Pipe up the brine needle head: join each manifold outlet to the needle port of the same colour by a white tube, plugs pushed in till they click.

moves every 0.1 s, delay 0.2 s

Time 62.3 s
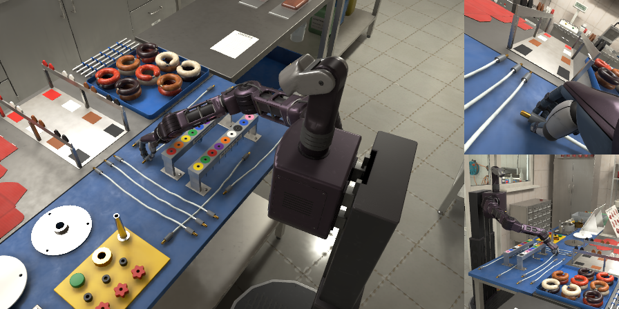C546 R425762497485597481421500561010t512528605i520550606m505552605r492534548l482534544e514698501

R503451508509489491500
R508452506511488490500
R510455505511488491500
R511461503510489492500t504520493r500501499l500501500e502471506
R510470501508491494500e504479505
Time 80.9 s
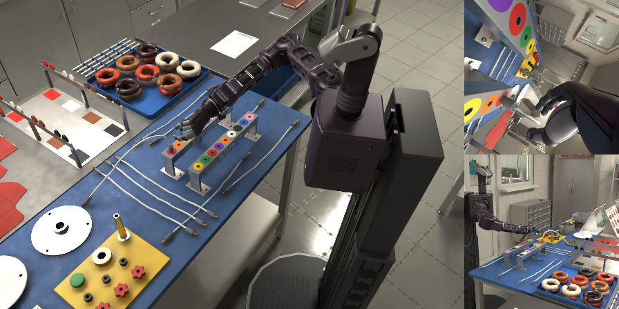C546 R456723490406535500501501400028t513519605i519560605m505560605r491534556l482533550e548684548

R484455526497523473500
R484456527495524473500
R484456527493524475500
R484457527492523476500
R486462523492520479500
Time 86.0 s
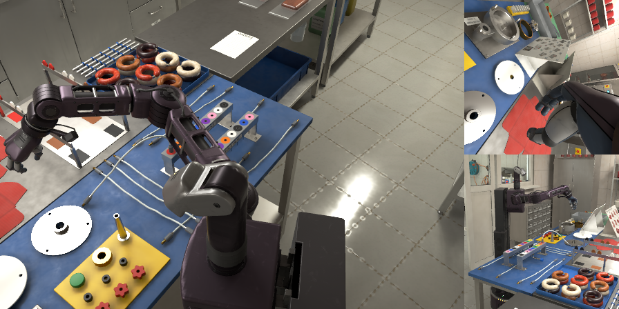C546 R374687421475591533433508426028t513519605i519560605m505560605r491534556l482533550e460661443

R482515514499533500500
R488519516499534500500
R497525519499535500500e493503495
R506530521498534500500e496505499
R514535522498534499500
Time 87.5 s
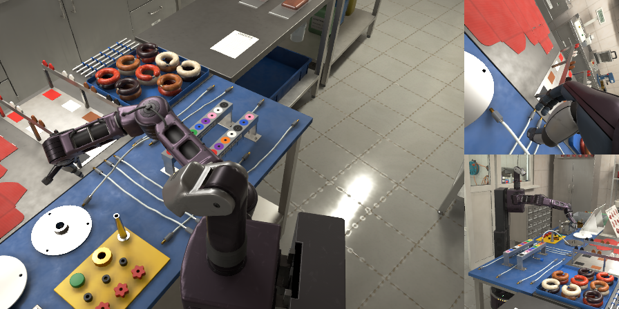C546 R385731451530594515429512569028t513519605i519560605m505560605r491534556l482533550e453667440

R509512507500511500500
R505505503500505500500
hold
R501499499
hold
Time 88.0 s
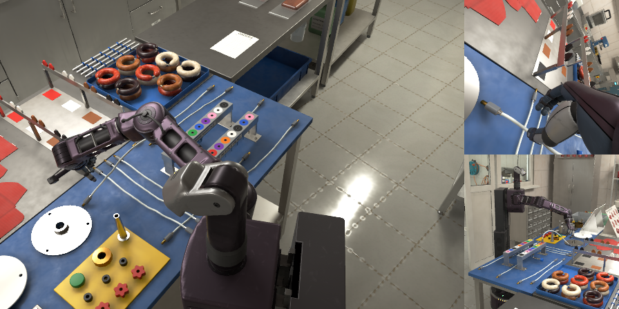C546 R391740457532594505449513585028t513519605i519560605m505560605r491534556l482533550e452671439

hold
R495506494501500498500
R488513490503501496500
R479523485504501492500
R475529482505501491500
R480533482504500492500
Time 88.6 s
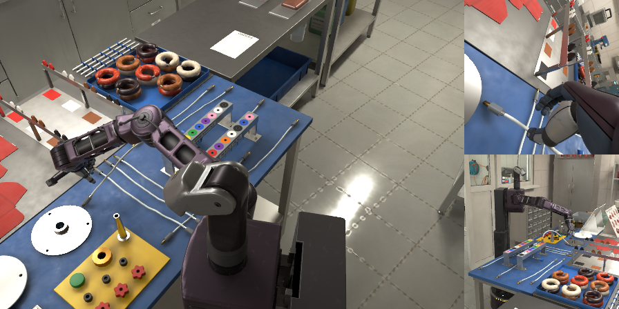C546 R389743455534594505450513586028t513519605i519560605m505560605r491534556l482533550e449673437

R488532486504500495500
R498527493
R504522498
R506515500
R505510500
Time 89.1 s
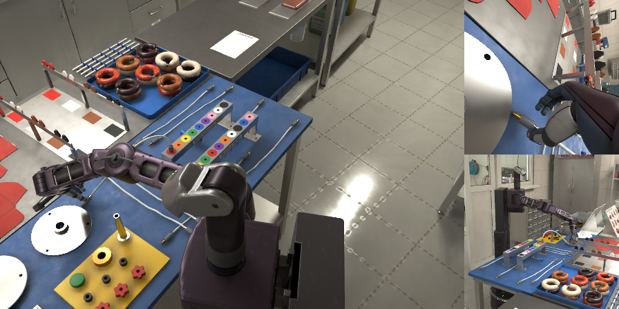C546 R381757449545589510453514587028t513519605i519560605m505560605r491534556l482533550e436687419

R503504499
R502502499
hold
Rt500505500i501495500m500495500
hold
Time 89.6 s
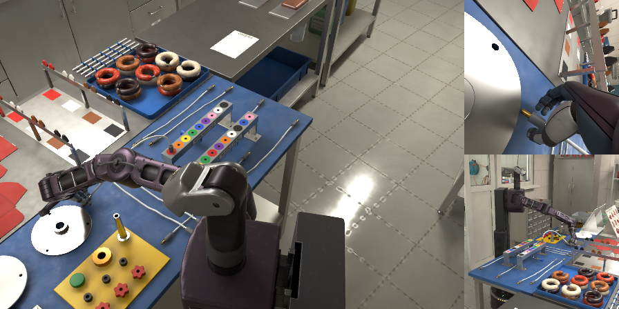C546 R383762449544589511452513587028t513519605i519560605m505560605r491534556l482533550e436690419

Rt500505500i500495500m500495500
Rt500504500i500495500m500495500
Rt500504500i500495500m500495500
Rt500504500i500495500m500495500
Rt499500500i500498500m500495500
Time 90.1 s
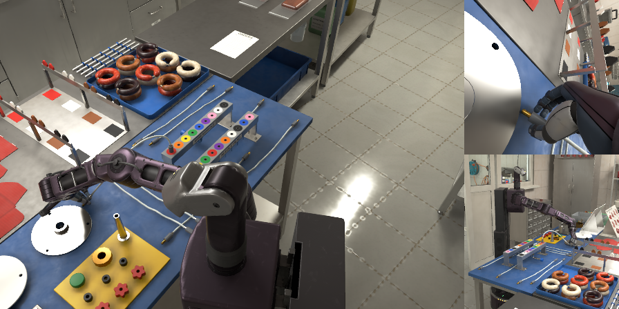C546 R383762449544589511452513587017t513525605i520554605m505554605r491534556l482533550e437690419

Rt500506498i499497499m500498499r500500499
Rt501517494i498493497m499494496r500500497l501501498
Rt503526490i498489496m499491495
Rt503525489i498488495m499489494
Rr500500498l500500498
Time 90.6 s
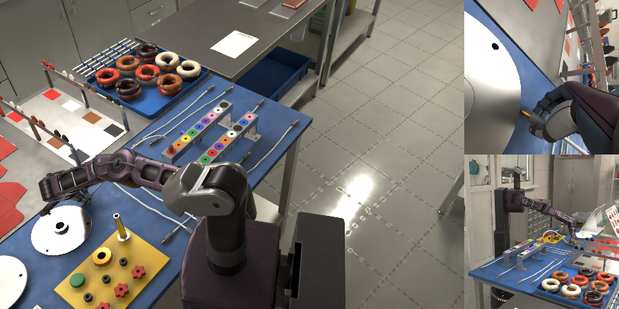C546 R383762449544589511452513587012t513526604i520551605m505551605r491534555l482533550e437690419

Rt503524490m500488495r500500498
Rr500500498l500500498
Rr500500498l501501498
hold
R501497499m498488494r500500498l500501498
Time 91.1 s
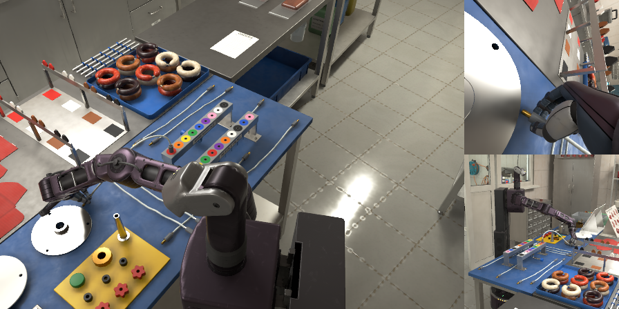C546 R383762449544589511452513587010t513528604i520550605m506551605r491534551l482533546e437690419

R501494499
R501489499r500501498l500500498
R502483499
R503476498500497500500
R505471496500493500500e510470520
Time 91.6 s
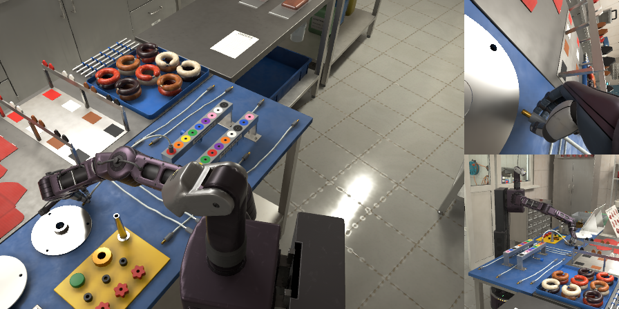C546 R383761449544589511452513587010t513528604i519551605m504550605r492534549l482535544e437688420

R510469494501487500500r500501499l500501500e515466526
R515470491502480499500
R520473488503473499500
R524476486503468499500
R526478485503466500500
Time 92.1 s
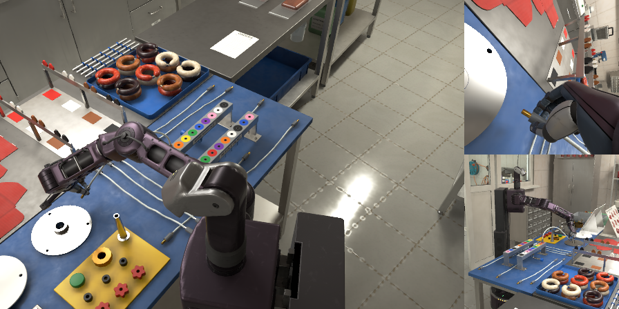C546 R386748448542589519439512578010t513528604i519551605m504550605r492536547l482535543e443675430

R526479484503464500500
R526479484503464500500e542485526
R527479484503464500500e548491526
R528479484503464501500e554504526
R528479486503464502500e561514525
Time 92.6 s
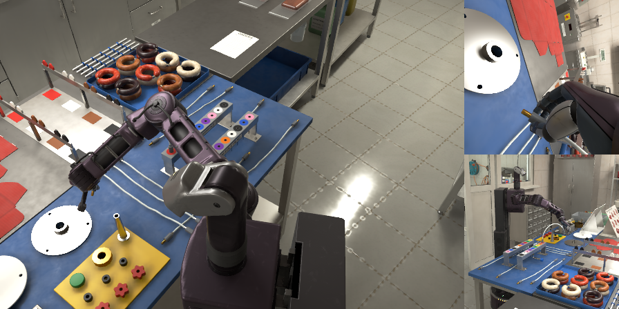C546 R397737443524587543407509535010t513528604i519551605m504550605r492536547l482535543e461665445

R528478487502464502500e563517520
R527478488502464502500
R525480488502467502500
R521483490502472503500
R515488493501479502500
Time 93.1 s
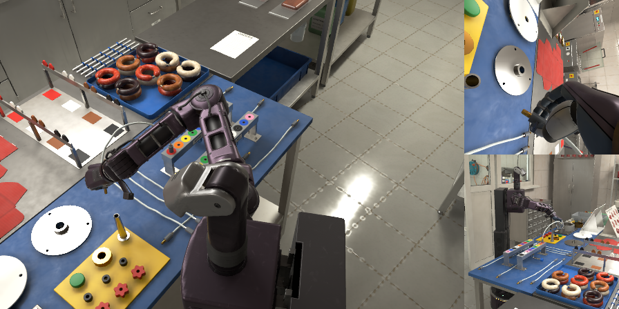C546 R409727437492585552403505476010t513528604i519551605m504550605r492536547l482535543e488669455

R510492495500485501500
R505495497500491500500
hold
Rt502524490
hold
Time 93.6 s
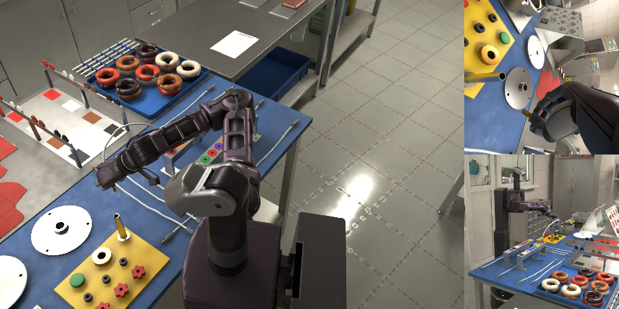C546 R415721434472583548416503446010t513528604i519551605m504550605r492536547l482535543e504673456

hold
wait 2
R500500499
R500501499
hold
hold
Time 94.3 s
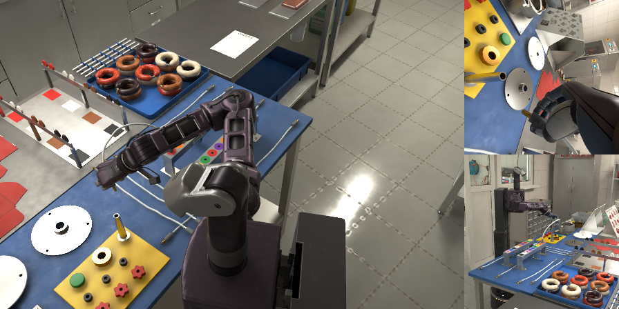C546 R415721434472583548416503445010t512528604i519551605m504550605r492536547l482535543e504673456

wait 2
B498500493
B494501481
B490502467
R503498499 B486504454
B483505443
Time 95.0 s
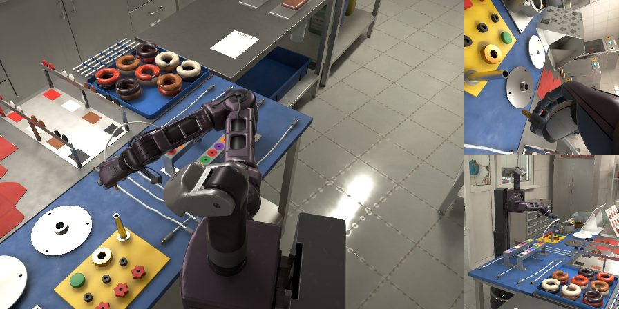C546 R417722436473584548415503447010t512528604i519551605m504550605r492536547l482535543e508673456

B480506433
B479506426
B478506423
B477507421
B477507421
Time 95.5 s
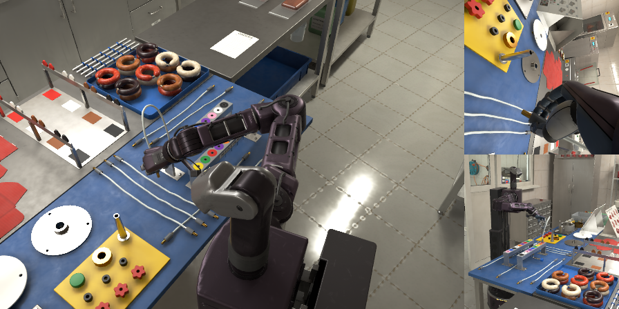C546 R449721448484583553406503466010t512528604i519550605m504550605r492536547l482535543e541673450

B478506425
B480505432
B482505441
B486504452
B490503465
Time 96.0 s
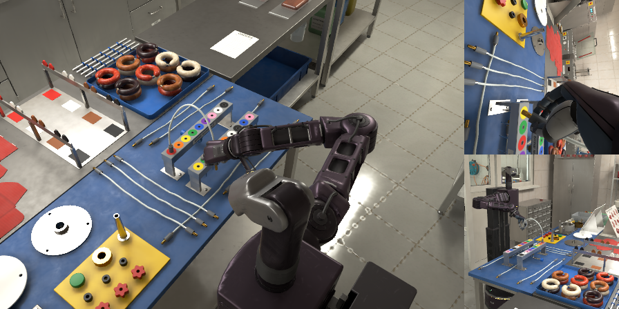C546 R492721455498583555400503492010t512528604i519550605m504550605r492536547l482535543e581673432

B494501478
hold
hold
hold
hold
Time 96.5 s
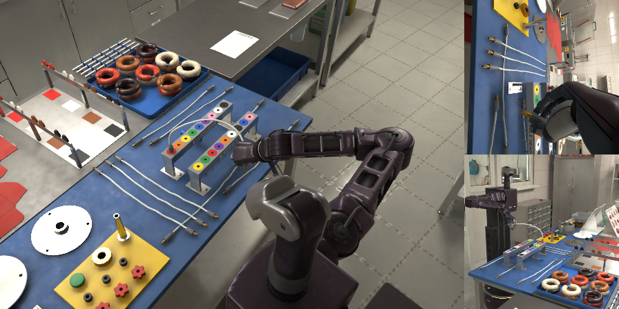C546 R510721454504583555400503503010t512528604i519550605m504550605r492536547l482535543e596673421

hold
hold
hold
hold
R496498501502498500500
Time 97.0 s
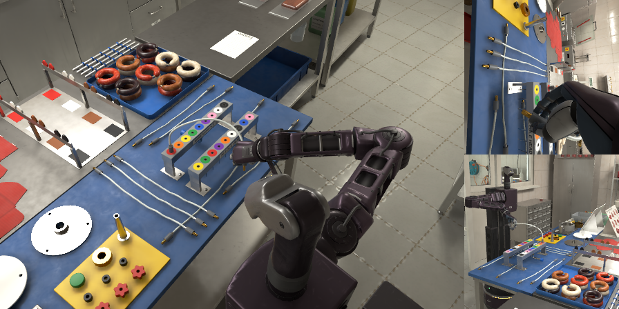C546 R509721454504583555400503503010t512528604i519550605m504550605r492536547l482535543e595673421

R492496504505496501500
R486492509509491503500
R480488514513487505500
R472483520518483508500
R466480524522480511500
R462479529524478514500
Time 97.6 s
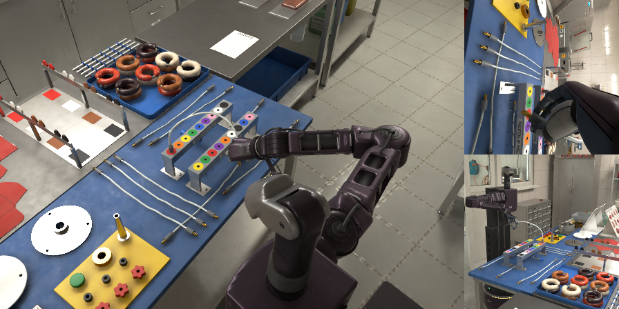C546 R505719458496577563400500493010t512528604i519550605m504550605r492536547l482535543e594673423

R462478530523477516500
R464478529520478516500
R468478526517478515500
R478479520511478509500e481503511
R490477513506478503500
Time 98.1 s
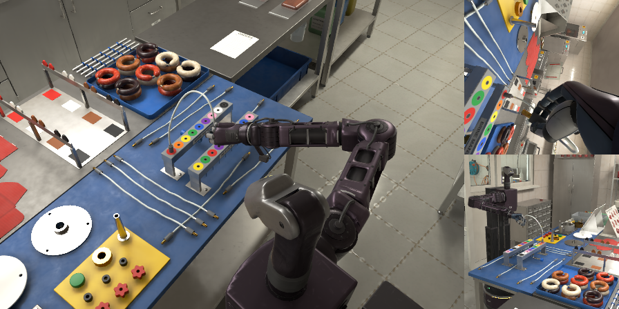C546 R486708472457546577410487457010t512528604i519550605m504550605r492536547l482535543e586673427

R504477504500478493500
R515481497497479486500
R523490495498481484500
R524502495500484487500
R520518499504487495500
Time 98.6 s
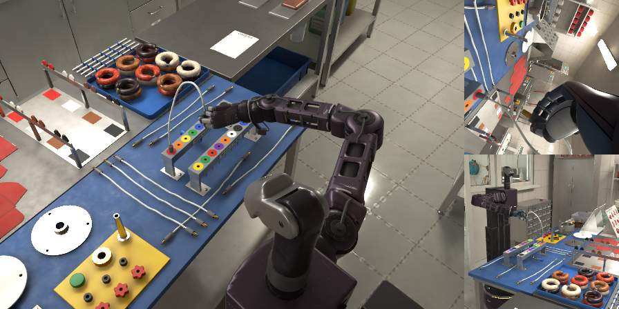C546 R482698477431541560432491428010t512528604i519550605m504550605r492536547l482535543e580667431

R515531502507489503500t502523491m500488494
R511543504509490511500
R507547505509492514500
R503546506508495513500
R500541505506497510500
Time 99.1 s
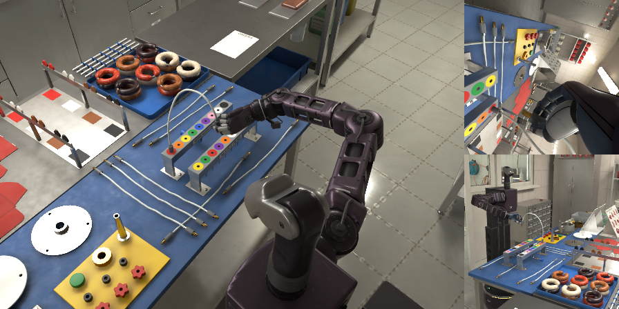C546 R491707477421541547449500414010t512528604i519550605m504550605r492536547l482535543e580670431

R498531503504498506500
R498523502502499503500
R498515501
R498509499
hold
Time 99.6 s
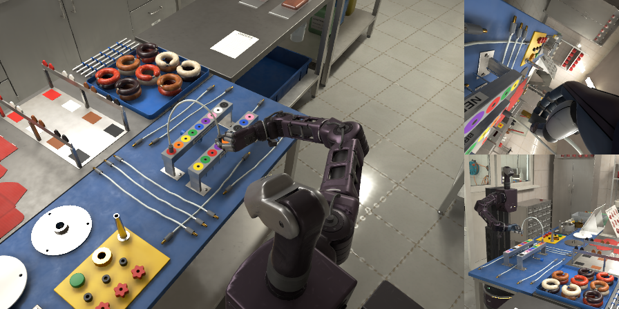C546 R491725480414525544454500411010t512528604i519550605m504550605r492536547l482535543e573681433

hold
hold
hold
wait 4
R495501501
R491504503499500499500
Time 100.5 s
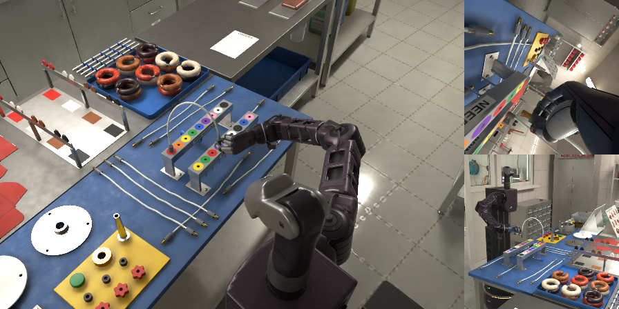C546 R491727480414524544454500411010t512528604i519550605m504550605r492536547l482535543e572682434

R485509506498500498500
R484513508498500497500
R487515506498500498500
R493515503
R498513500
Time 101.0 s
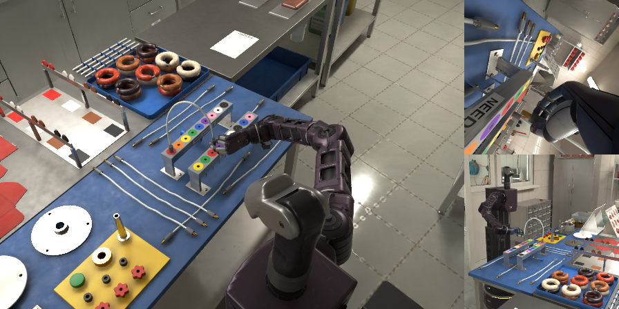C546 R486731482414528544455499411010t512528604i519550605m504550605r492536547l482535543e565684435

R499510499
R500506498t503524490
R499503498
hold
R500501499
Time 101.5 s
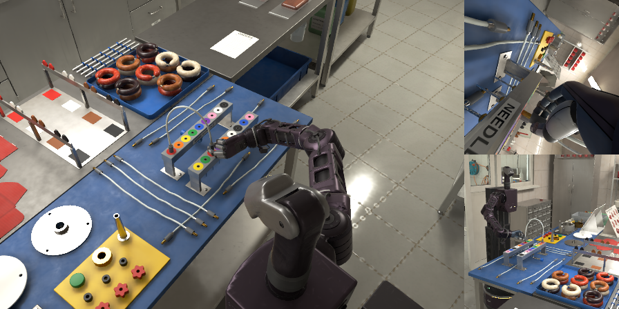C546 R485736483414528543454499411010t512528604i519550605m504550605r492536547l482535543e560689435

hold
hold
hold
R499501499t505532483i498484494m500484491
R500504499t505534481i498483493m500483490
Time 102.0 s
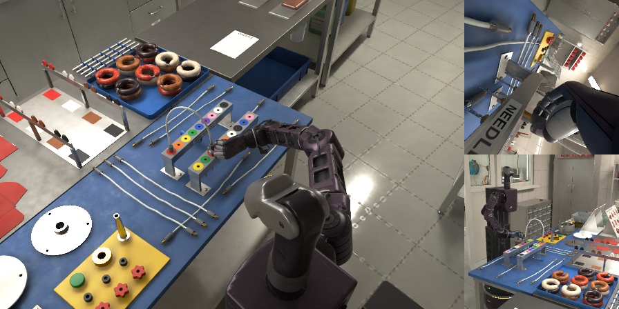C546 R485737483414528544454499411010t512528604i519550605m504550605r492536547l482535543e560689435

R500506499t505535481i497482493m500481490
R500508500t506535481m501481489
R500509502
R501510503
R500509503t509535480i493484492
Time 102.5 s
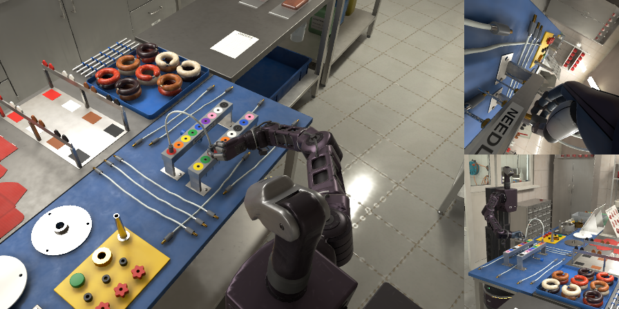C546 R484738482414528543455498411009t510528604i523548605m505551605r492536547l482535543e558690435

hold
hold
R499505502
hold
Rt511535481
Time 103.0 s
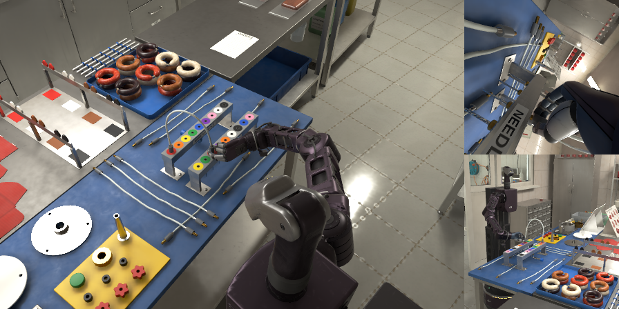C546 R485740483414528543455498411009t508529604i518550605m505551605r492536547l482535543e557692435

R499503501t506519493i500491497m500490495
R499502501t501500500i501500500m500499500
R499500500t500498500i500502500m500502500
R499499500t500496500i499504500m499504500
R499497499t501496500i499504500
Rm500503500
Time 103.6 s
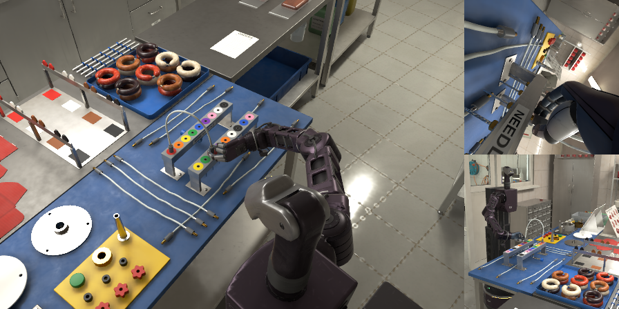C546 R485740483414528543454498411014t508526604i518552605m505553605r492536547l482535543e558692435

R499498498t501497500i500501500m500501500r500500501l500500501
Rt502499500i501500500l500498502
R499498498t503500501i502500500r500498505l501497503
R500495499501500500500r500499503l500499503
R499489499502500501500t502501500l500500502
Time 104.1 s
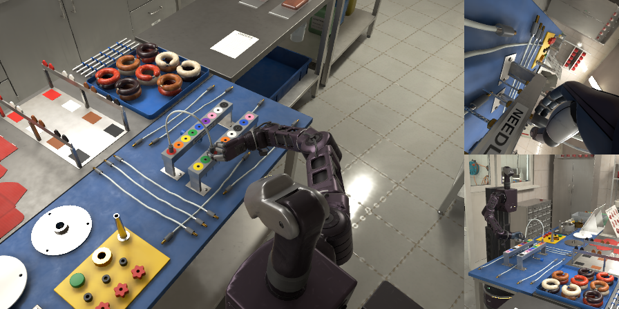C546 R485739483415528544454499411021t510522604i518555605m505556605r492536548l482534544e558691435

R499482500503500502500r500500502l500500502
R498480500502500503500t501500500
R497484501
R497491500501500501500r500500502l500500501
R498495500l500500501
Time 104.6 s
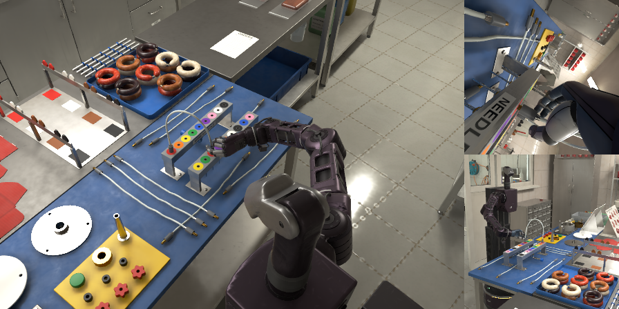C546 R484733483414525544454500411020t512523604i520555605m505556605r492534553l482533548e561688435

Rr500500502l500500501
Rl501500501
Rt500505500i500495500m500495500l501500501
hold
Rt500505500i500494500m500495500
Rt500505500i500494500m500495500
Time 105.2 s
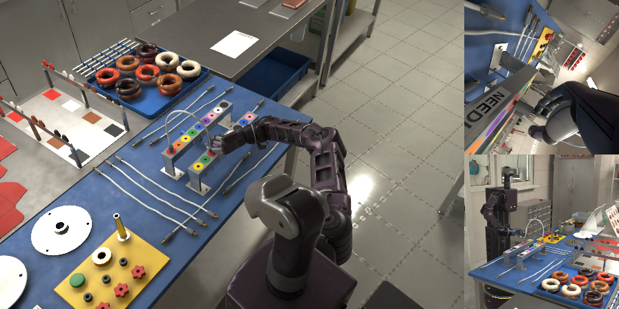C546 R483732484414524545454500411018t512524605i520554606m505555605r492534555l482533549e561687435

Rt500505500i500494500m500495500
Rt500505500i500498500m500495500
Rt500505500i500500499m500495500
Rt500505500m500495500
Rt501504499i500495499m500499499
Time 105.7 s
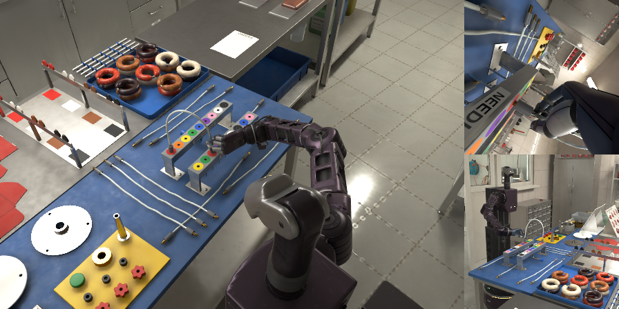C546 R483732484414524544454500411003t512532605i520547606m505547606r492534555l482533550e561687435

Rt501508496i499492498m500497497r500500498l500500499
Rt502516493i498487497m500493496l500500498
Rt501511495i498491497m500494497r500500497
Rt500508497i498493498m500497499l501500498
Rt500509496i497493497m499497498r500500498l501500498
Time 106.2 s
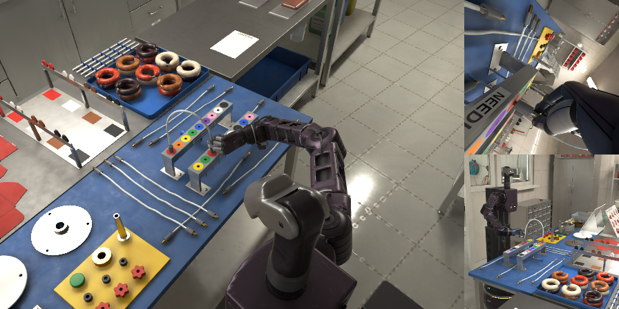C546 R483732484414524544454500411000t514537603i521544606m505542604r492534554l482533549e561687435

Rt500511496i497492497m499496498r500500498
Rt501513494i497491496r500500498l500500498
R500500499t501513494i498490496r500500498l500500498
R500503499t501513494i498490496m500495497r500500498
R500506499t501514494r500500498l500501499
R500509499i496490496l500501499e493504501
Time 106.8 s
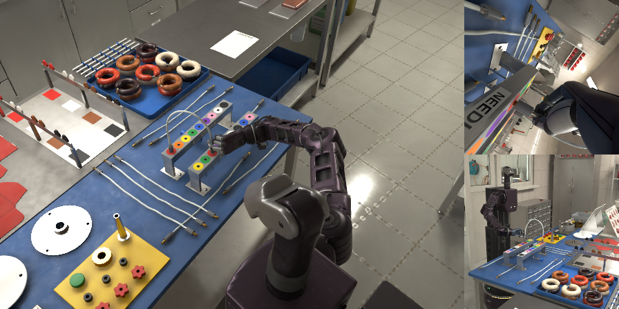C546 R483732484414524544454500411000t514538603i520544606m505541604r492534550l483533545e561687435

R500512500r499501499
R501515500l500501499
R501517501r500501499
R501519501r500501499
R501519501
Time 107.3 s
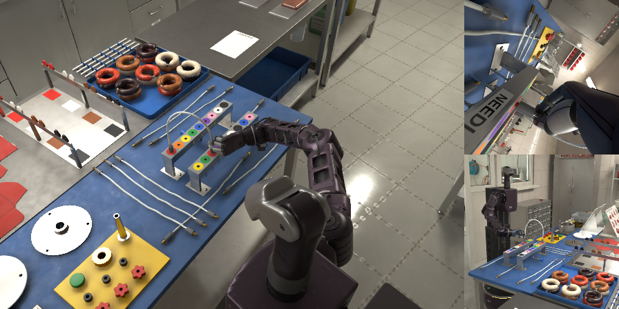C546 R483733484413523545454500411000t512539603i519544606m505539602r491535548l482534543e558689436

Rr500501499
hold
hold
R502513500t503512495i498491496m500499499
R503510499t502501499i500500499m500507502r500499501l500500502
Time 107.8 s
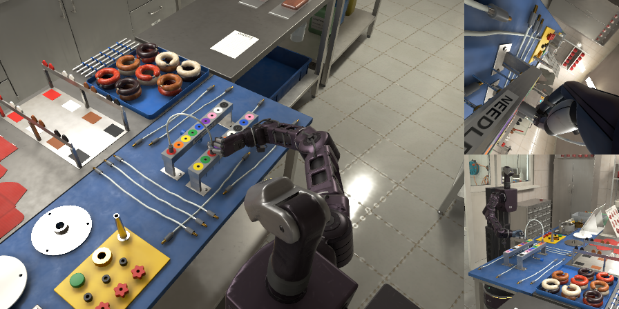C546 R483734484413522545454500411000t512538603i519544606m505539602r492536547l482535543e557690435

R503506498t501487501i501513501m501516503r500498506l501498506
R502501497t501481502i501517501m501520503r500499505l500499504
R502495496t501482501i501515500m500515502r500499503
R500488496t500490500r500500502l500500501
R500490495t500497500i500501499
R499494497r500500502l500500501
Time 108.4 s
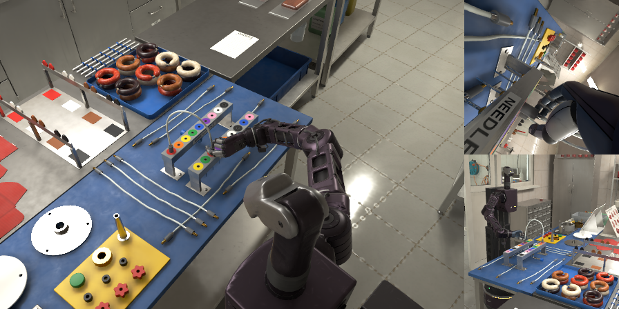C546 R484735484414524545454500411024t513522605i520559606m506558605r492534552l482533547e560689435

R500497499i500499500r500500502l500500501
R501498498l500500501
R505496496
R510493493r500500501l500500501
R517488492499501499500
